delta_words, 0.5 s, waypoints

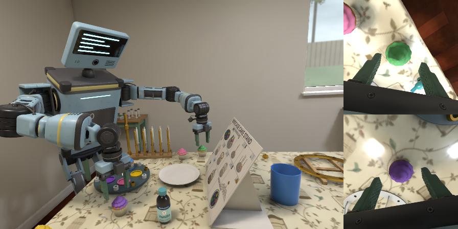R -223 377 594, 0 100 1, 66 0 75, 74. L 162 385 1046, 1 100 1, 84 -1 55, 70. Base. Camera 470, -1 19 98, 100 6 0

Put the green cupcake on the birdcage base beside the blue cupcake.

R right 0 L left 5 down 59 near 3 tipaway 0 close 6 B500500500
